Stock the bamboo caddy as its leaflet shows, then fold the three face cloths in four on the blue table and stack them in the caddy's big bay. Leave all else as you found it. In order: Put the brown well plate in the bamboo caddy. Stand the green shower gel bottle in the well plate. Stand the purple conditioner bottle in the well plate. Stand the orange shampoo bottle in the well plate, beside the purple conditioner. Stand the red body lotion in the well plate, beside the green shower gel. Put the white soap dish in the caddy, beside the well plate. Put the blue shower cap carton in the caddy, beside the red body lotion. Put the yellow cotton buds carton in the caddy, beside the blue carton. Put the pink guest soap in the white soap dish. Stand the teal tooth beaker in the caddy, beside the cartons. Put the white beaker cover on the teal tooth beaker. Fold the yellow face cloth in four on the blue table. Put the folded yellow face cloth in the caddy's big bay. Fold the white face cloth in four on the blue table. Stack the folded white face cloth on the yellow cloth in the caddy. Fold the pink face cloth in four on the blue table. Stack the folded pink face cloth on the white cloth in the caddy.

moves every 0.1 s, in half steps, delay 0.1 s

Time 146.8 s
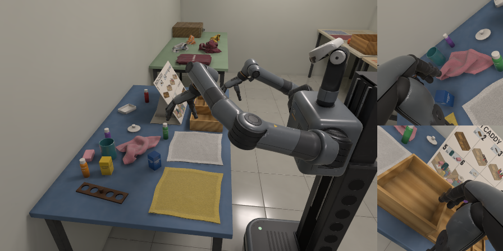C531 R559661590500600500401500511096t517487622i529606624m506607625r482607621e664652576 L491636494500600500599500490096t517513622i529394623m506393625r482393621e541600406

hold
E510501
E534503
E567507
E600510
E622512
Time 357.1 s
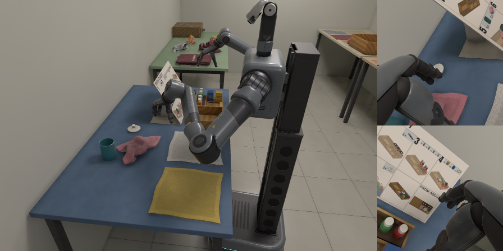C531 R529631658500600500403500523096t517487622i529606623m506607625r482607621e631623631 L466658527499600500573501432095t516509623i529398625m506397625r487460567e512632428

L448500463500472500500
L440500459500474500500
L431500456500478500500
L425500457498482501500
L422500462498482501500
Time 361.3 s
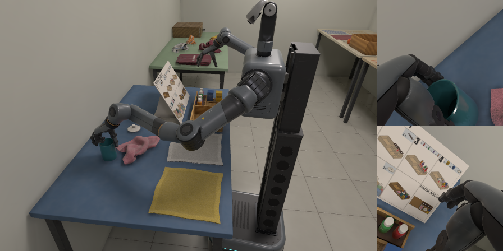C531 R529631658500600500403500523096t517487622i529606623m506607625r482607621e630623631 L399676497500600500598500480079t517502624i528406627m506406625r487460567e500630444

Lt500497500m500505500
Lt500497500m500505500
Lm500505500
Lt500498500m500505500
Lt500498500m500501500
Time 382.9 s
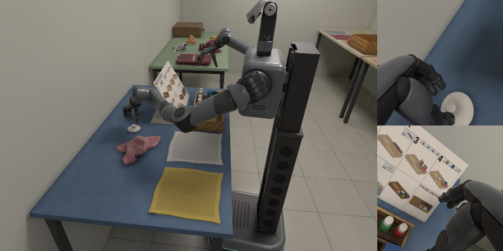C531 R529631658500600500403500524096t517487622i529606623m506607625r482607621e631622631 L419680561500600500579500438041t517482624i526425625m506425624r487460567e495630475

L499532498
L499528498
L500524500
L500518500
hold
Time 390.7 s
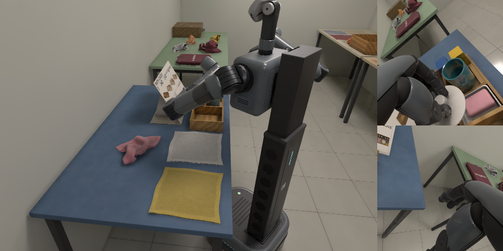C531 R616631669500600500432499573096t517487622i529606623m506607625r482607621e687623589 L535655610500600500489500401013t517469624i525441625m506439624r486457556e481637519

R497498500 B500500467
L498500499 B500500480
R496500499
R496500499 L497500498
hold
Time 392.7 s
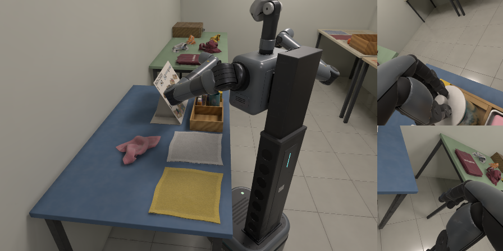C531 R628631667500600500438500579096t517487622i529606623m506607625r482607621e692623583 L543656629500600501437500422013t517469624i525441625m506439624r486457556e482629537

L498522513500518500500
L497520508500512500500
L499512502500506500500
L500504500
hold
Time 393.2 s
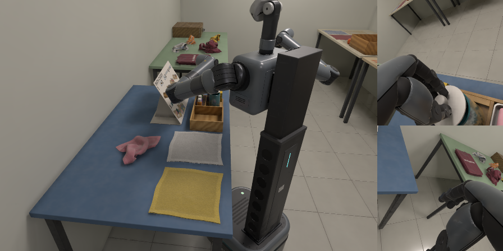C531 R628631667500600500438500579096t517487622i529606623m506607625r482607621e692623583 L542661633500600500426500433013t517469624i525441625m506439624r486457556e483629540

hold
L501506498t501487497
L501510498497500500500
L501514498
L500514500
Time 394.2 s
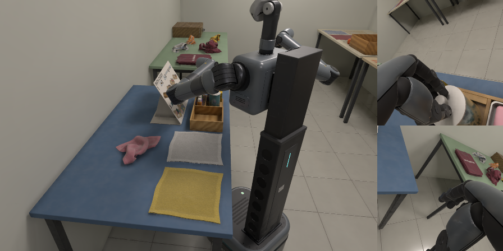C531 R628631667500600500438500579096t517487622i529606623m506607625r482607621e692623583 L542666632500600499426499433013t517470624i525441625m506439624r486457556e484630539

Lt500493498i500503499m500503498
Lt500501500i500501500m500501500
Li500499500m500499500
Lt500501500i500498500m500498500
Lt500501500i500497500m500497500
Lt500502500i500497500m500497500
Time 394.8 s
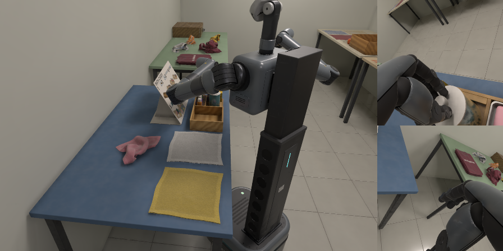C531 R628631667500600500438500579096t517487622i529606623m506607625r482607621e692623583 L542666632500600499426499433017t517472624i525440625m506437625r486457556e484630539

Lt500507500i501490500m500492500r500501504
Lt500511500i501486500m500488500r500501505
Lt500509499m500491500r500500506
Lt500505499r500501505
Lr500501505
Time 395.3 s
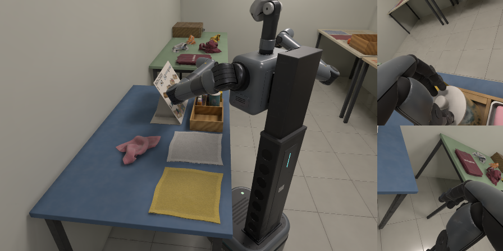C531 R628631667500600500438500579096t517487622i529606623m506607625r482607621e692623583 L542666632500600499426499433039t517481624i526426625m506425625r487458561e484630539

hold
Lr500501502
hold
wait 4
L500482500t500504500i500496499m500495500
L500462500
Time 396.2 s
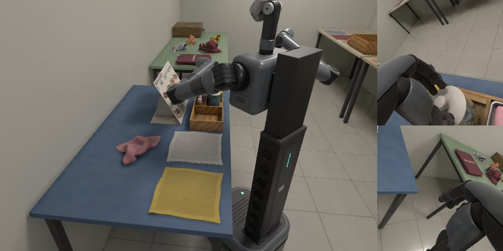C531 R628631667500600500438500579096t517487622i529606623m506607625r482607621e692623583 L542666632500600499426499433042t517483623i526424625m506424625r487460566e484630539

L500458497500494500500i500497500
L500464497500484500500m500499500
L499472494500476500500
L499478492500470500500
L499486487500468500500
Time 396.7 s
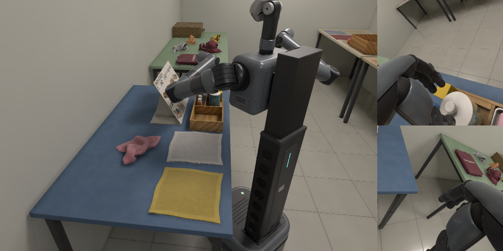C531 R628631667500600500438500579096t517487622i529606623m506607625r482607621e692623583 L542656632500600499434499425050t516486623i527420625m506420625r487460566e483628539

L500490483500466500500
L501492478500466500500
L502494477502468501500
L500496476502472501500
L500498476500476500500
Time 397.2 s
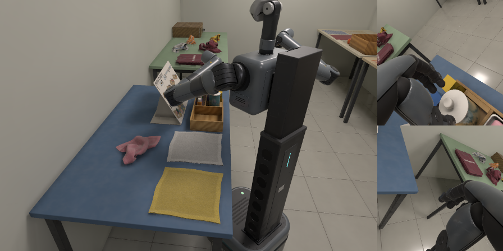C531 R628631667500600500438500579096t517487622i529606623m506607625r482607621e692623583 L542653627500600500460500408050t516487623i527420625m506420625r487460566e482631535

L499498480500480500500
L500500486500484500500
L501500491
hold
hold
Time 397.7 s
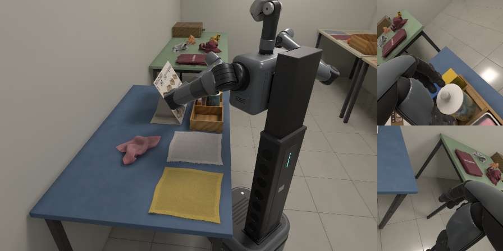C531 R628631667500600500438500579096t517487622i529606623m506607625r482607621e692623583 L542653622500600501476501403050t516487623i527420625m506420625r487460566e482634532

hold
B497500500
B488500500
B475500500
B463500500
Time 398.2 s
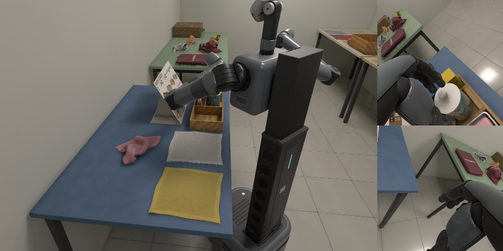C531 R630631665500600500438500578096t517487622i529606623m506607625r482607621e693623581 L544654621500600500476500403050t516487623i527420625m506420625r487460566e483634530

B453500499
B444500499
B439500500
B437500500
B438500500
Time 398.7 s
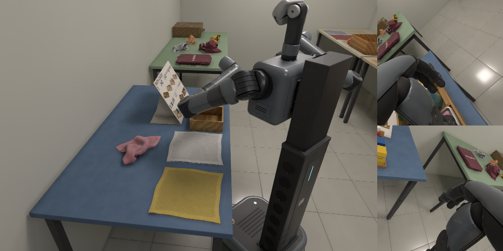C531 R648631642500600500438500579096t517487622i529606623m506607625r482607621e709623560 L562653597500600500476500403050t516487623i527420625m506420625r487460566e499634510

B442500500
B448500500
B457500500
B468500500
B481500500
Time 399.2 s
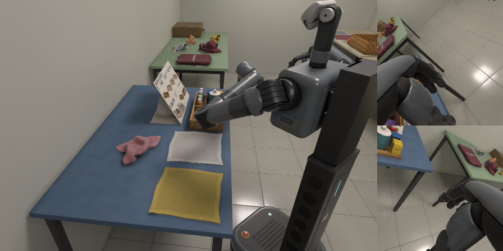C531 R666631619500600501438499579096t517487622i529606623m506607625r482607621e728623537 L580653575500600501476501403050t516487623i527420625m506420625r487460566e518634487

B493500502
B499500508
B498500518
B495500531
R499496494 L499496494 B493500542
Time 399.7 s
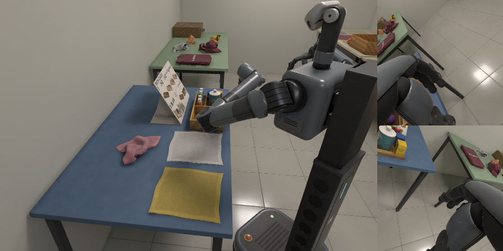C531 R661631619500600500435500576096t517487622i529606623m506607625r482607621e728623537 L577653570500600500480500402050t516487623i527420625m506420625r487460566e521634477

B492500552
B490499560
R496502502 L497502500500498500500 B489499567
B488499572
B487499575
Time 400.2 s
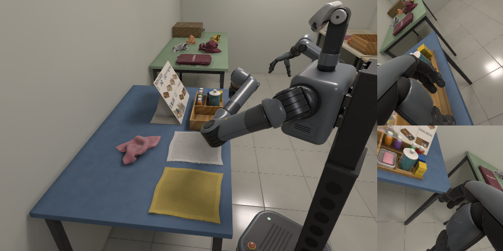C531 R630631617500600500419500559096t517487622i529606623m506607625r482607621e714623554 L559653551500600500504500400050t516487623i527420625m506420625r487460566e526634447

B486499578
R500498500 B487499579
B487499578
B487499575
B488499570
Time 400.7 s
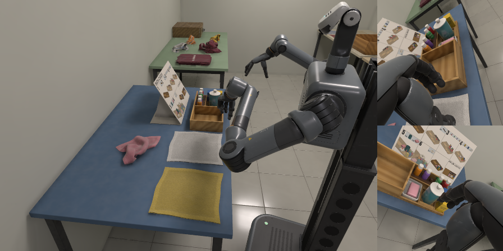C531 R596631607500600500406500535096t517487622i529606623m506607625r482607621e696622567 L545653524500600500530501405050t516487623i527420625m506420625r487460566e538634419

B490499564
B491499556
R501502502 B492499547
L500500502 B493499536
R502500502 B495500525
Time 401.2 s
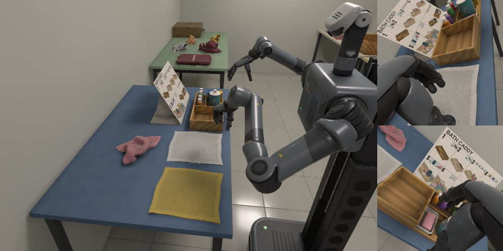C531 R570631592500600500401500514096t517487622i529606623m506607625r482607621e676622575 L539653501500600501550501413050t516487623i527420625m506420625r487460566e556634395

B498500514
R502500502 L501500504500502500500
hold
hold
hold
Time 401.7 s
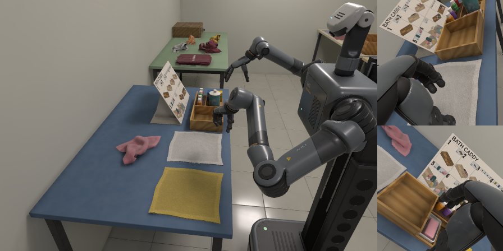C531 R567631590500600500401500511096t517487622i529606623m506607625r482607621e671623576 L538653497500600500552501415050t516487623i527420625m506420625r487460566e561634391

hold
hold
hold
hold
Rr500495501
Rr502473499
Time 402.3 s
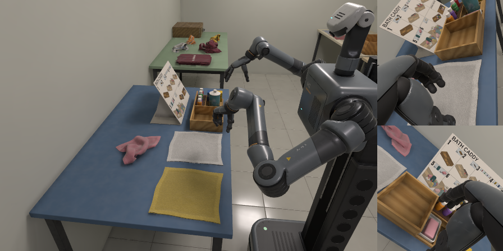C531 R567631590500600500401500511096t517487622i529606623m506607625r482607621e671623576 L539653497500600500552501415050t516487623i527420625m506420625r487460566e561634391

Rr505441478
Rr504442453
Rr502466449
Rr500492468
Rr500499491
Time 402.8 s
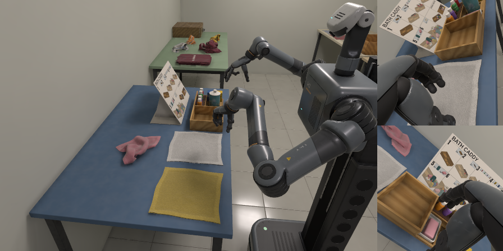C531 R567631590500600500401500511096t517487622i529606623m506607625r487540579e671623576 L539653497500600500552501415050t516487623i527420625m506420625r487460566e561634391

Rr500500497
R495502495t500504501i500496501m500496500 L497500496t500496500i500504500m500504500
R481508485t500510502i499491501m500490500 L490500485500496500500t501494500i500503500m500503500
R465516473t500510501i499489501m500488500 L482500475500494500500t500499500i500501500m500501500
R454522463t500511501i499488500m500488500 L474502466500492500500t500498500i500502500m500502500
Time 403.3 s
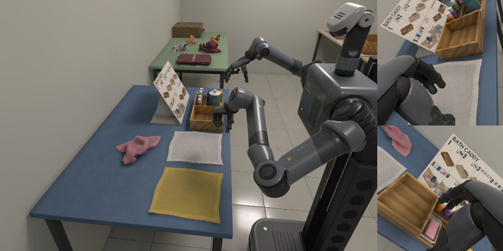C531 R565632588500600500401500511094t517492623i529601625m506602625r487540567e670622577 L538653496500600500553501415045t517484623i526423625m506422625r487460566e561634390

R444526456t500512500i499489500m500488500 L469502460500490500500t501490499i500506499m500506499r500500498
R437528451t500512500i499489500m500488500 L464504455500490500500t500499500i500501500m500501500r500500501
R435530448t500511500i499488500m500488500 L462506451500488500500r500500501
R434530444t500511500i499490500m500489500 L460506450500486500500
R436530441t500505500i500498500m500498500r500500499 L459506448500486500500
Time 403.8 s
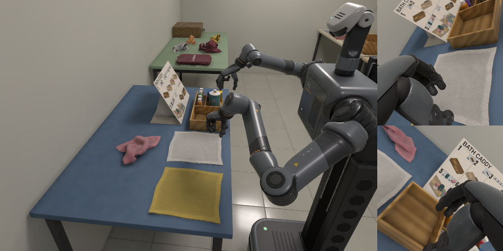C531 R550639576500600500401500511057t517510624i527582625m506583625r487540567e661617583 L529654485499600501561501421039t517480623i526425625m506425624r487460566e564633381

R438530439t500498500i500499500m500499500r500501500 L459508448500488500500
R437530437t500501500i500498500m500498500 L459510448500488500500
R437530437t500506499i500496499m500496499 L459510448500488500500
R439528437498500502500t500501500i500499500m500499500 L457510446500486500500
R443526434t500501500i500499500m500499500r500499500 L457510448500486500500
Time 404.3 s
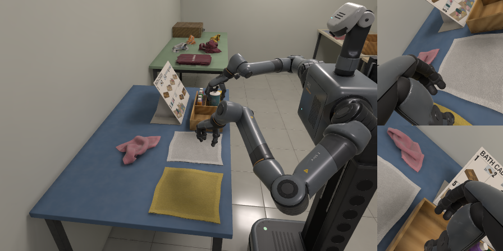C531 R533648560501600501401501511044t517516624i526576625m506576624r487541567e642608589 L518656471500600501570501428042t517482623i526424625m506424625r487460567e569632372

R444526432t500508499i500496500m500496499r500500498 L457510448500486500500
R446526428t500502500i500499500m500499500r500499500 L460512450500486500500
R447524425498498500500i500501500 L460512450500488500500
R451520423m500502501r500500501 L457512448498488500500
R453518421500498502500t500498500 L457512448500486500500
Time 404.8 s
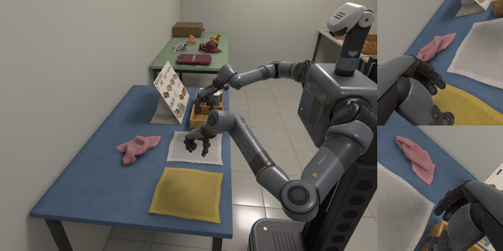C531 R518655542501600500401501511039t517520623i526574625m506575624r487540566e620617586 L507659457500600501578501438042t517482623i526424625m506424625r487460567e573631366

R455518420500498502500 L458512450500486500500
R457516422 L458512450500486500500
R459514422500498500500 L458512450500486500500
R459516422 L460514450500486500500e504490489
R459516420498498502500 L459514448500486502500
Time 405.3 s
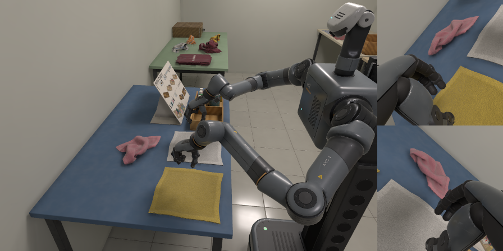C531 R506660521501600500400501509042t517518623i526576625m506576625r487540567e600628574 L495662443500600501586500449042t517482623i526424625m506424625r487460567e575630363

R461516419 L458514450500486502500
R463516419500498502500 L458516452500486500500
R461518421 L458516452500486500500
R461520421500498500500 L460518452498486500500
R461522421 L458520452498486500500
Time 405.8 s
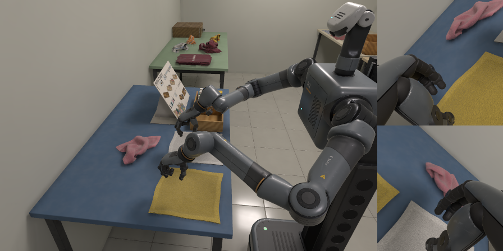C531 R495665499500600500400500508042t517518623i526576625m506576625r487540567e585632558 L483667429500600501592500460042t517482623i526424625m506424625r487460567e575629362

R461524423 L458524454500486500500
R460528425498498502500 L459528458500484502500
R460532427 L462530464500484502500
R461536433 L469532471500486500500
R467540445500498500500 L475534482500490500500
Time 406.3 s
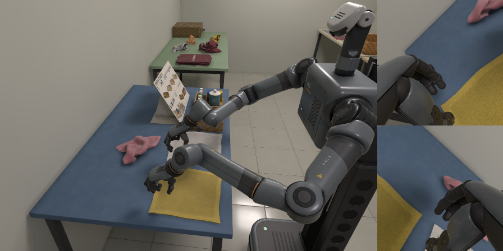C531 R484672478500600500400500506042t517518623i526576625m506576625r487540567e574633539 L472674417500600501596500474042t517482623i526424625m506424625r487460567e573630365

R471540460 L482534487
R479538473 L487528492498498502500
R487530484 L493522495
R495516493 L498510500500498500500
hold
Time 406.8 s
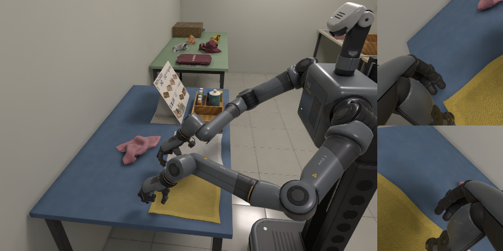C531 R476682468501600501400501505042t517518623i526576625m506576625r487540567e570633525 L467682414500600500598500479042t517482623i526424625m506424625r487460567e572632368

hold
hold
R500508510 L503510504
R499518516e502502514 L503520508
R499524516 L503526508
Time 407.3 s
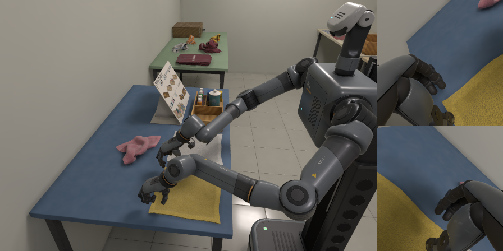C531 R476683468500600500400500505042t517518623i526576625m506576625r487540567e571633525 L467683414500600500598500479042t517482623i526424625m506424625r487460567e572633369

R500524512 L503526506
R501526508 L503526504
R501524504 L502522502
R500520500 L500518500
R500516500 L500516500
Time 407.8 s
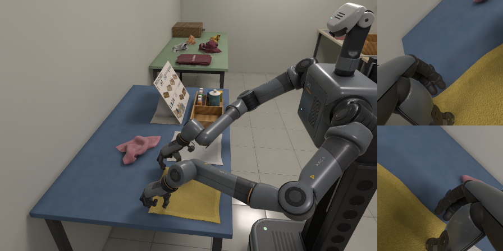C531 R476690471500600500400500505042t517518623i526576625m506576625r487540567e572635526 L468690415500600500598500479042t517482623i526424625m506424625r487460567e572636371

R500514500 L500514500
R500510500 L500510500
hold
R502502500
hold
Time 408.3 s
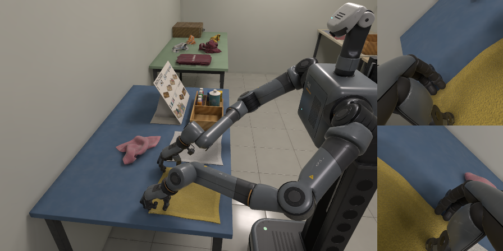C531 R476693471500600500400500505042t517518623i526576625m506576625r487540567e572635526 L468692415500600500598500479042t517482623i526424625m506424624r487460567e573636371

Lm500501500
Lt500501501
R500504500 L500504500
R500506500
R500506500
L500506500i500501500
hold
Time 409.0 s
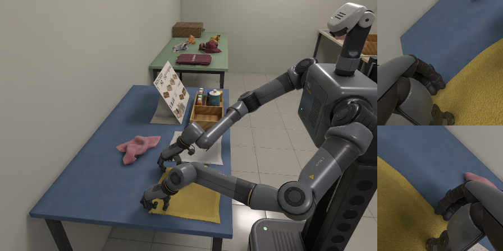C531 R476693471500600500400500505042t517518623i526576625m506576625r487540567e572635525 L468693415500600500598501479041t517482624i526424625m506424624r487460567e573636371

hold
R502504500498500502500t500505500i500495500m500495500 L504504499500500502500t500494500i499505500m500505500
R504504499499500504500 L506504499501500504500
R506504499t500505500i500495500m500495500 L506504497501500504500t500494500i499505500m500505500
R504504501t500504500i500495500m500495500 L504504497t501494499i499506500m500505500
R504504501t500504500i500495500m500495500 L504506497t501494499i499506500m500505500
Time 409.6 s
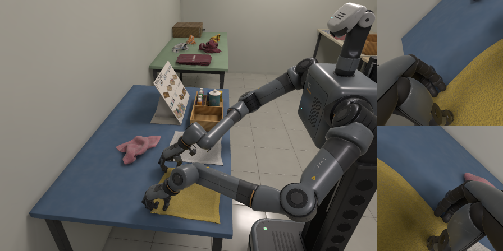C531 R477693471498600500400498505033t517522623i526571625m506571624r487540567e573637527 L469692415497600501598503479032t516478624i526429625m506429624r487460567e574637370

R504504501t500504500i500495500m500495500 L504506497t500495500i499506500m500505500
R504504501t500504500i500495500m500495500 L506504497t500496500i499506500m500505500
R504504501t500504500i500495500m500495500 L506504497t500496500i499506500m500505500
R504504501t500504500i499495500m500495500 L504504497t500496500i499507500m500505500
R506504501t501504500i499495500m500495500 L506504497t500496500i499507499m500505500
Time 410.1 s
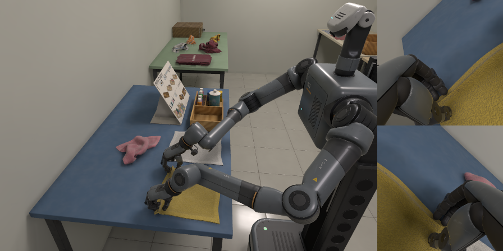C531 R479693471498600500400498505020t516527624i525564625m506563625r487540567e574637528 L470692415497600501598503479017t516471624i525438625m506437624r487460567e575638369

R506504501t501504500i499494500m500495500 L506504497t500495500i499507499m500505500e503494491
R505504503t501504500i499494500m500495500 L506504497t500495500i499507499m500505500
R505504503t500504500i499494500m500495500 L506504497t501495500m500505500
R504504501t500505500i499493500m500495500 L505506495t501494500i499506500m500505500
Rt500505500i499493499m500494500 Lt501493499i499506499m500506499
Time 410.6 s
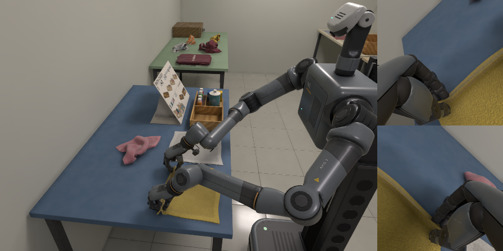C531 R480693471498600500400498505008t517532624i524556625m506557625r487540567e574638529 L471692415497600501598503479005t516466624i524446625m506444625r487460567e576637367

Rt500506500i499492498m500494500 L501506496t500492499m500506499
Rt500507499m500494499 Lt501496499i500503499m500507499
Rt500504499i500496499m500497499 Lt501489497i499506498m500504498
Rt501515495i499490496m500493496r500500499 Lt502478493i499512496m500509495r500500498
Rt502525490i499485494m500488493r500500497 Lt504469487i499517493m500513492r500500497
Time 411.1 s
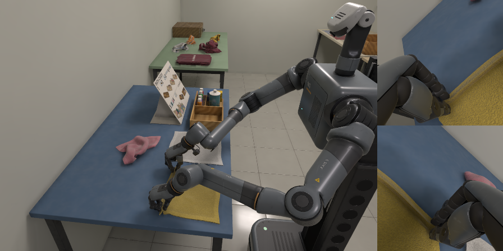C531 R480693471498600500400498505002t517534625i524553626m506551626r487540567e574638529 L472692415497600501598503479002t516466625i524447626m506447626r487460567e576637367

Rt503531487i498482493m500486492 Lt504468486i499518493m500514492
Rm500486492r500500497 Lr500500497
Rr500500497 Lr500500497
R501500504i499482493r500500497 L501500496r500500497
R501494504r500500497 L501494496r500500497
